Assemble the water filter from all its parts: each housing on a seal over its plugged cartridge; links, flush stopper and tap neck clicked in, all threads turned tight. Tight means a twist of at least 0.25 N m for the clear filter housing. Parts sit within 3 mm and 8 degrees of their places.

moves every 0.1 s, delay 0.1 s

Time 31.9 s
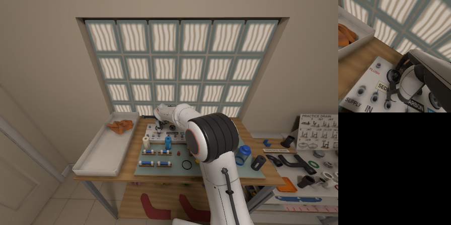C536 R480660421492600503502497600031t522531656i523602658m509563591r485559582l469558574e524554299

R501503498t500501500i500499500r500500499
R501497498t500499501i500500501r500499500
R500493498t498498503i500501503r500500501
R500491498t498497505i499502505
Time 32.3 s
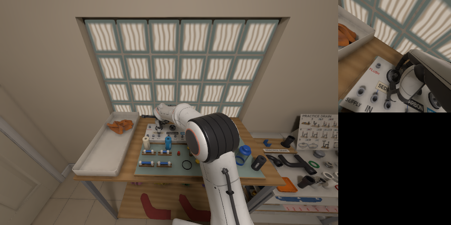C536 R480660420492600502502498600031t522531657i523603658m509563591r486559582l469558574e524554298

R501493499t499497506i499503506
Rm500499503r500499502l500499502
Rm500499508r500497504l501498505
Rm500499510r500496505l500499505
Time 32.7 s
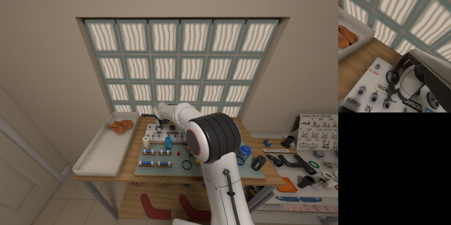C536 R480658420492600502502498600036t521527663i522606665m509562593r486559584l469558575e525554297

R501496498m500500509r500497505l500500505
R501487497m500500506r500500503l500501504
R503477495t501500501r500500503l501500502
R508472488500496500500m500500502r500500503l501500502
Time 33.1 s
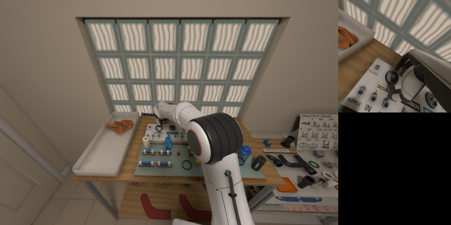C536 R480655420492600502502498600036t521527663i522606665m509561604r486556589l469557581e525553296

R514473479500491500500t501500500r500500503
R521477470500487499500t500500499i500500499r500501502l500499502
R526479463500484499500t500501500i500499500r500502502l501499502
R527481459499483499500t500500499i500499499l500499501
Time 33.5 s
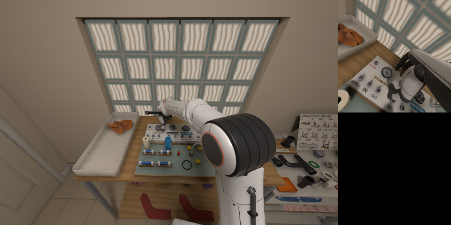C536 R487644409493600502487497599035t522527663i522606664m509561605r486556593l469556583e531546286

R528482458499483499500l501499501
R528486458499482499500i500500499
R528491458499482498500
R528497458498483498500t500501499i500500499
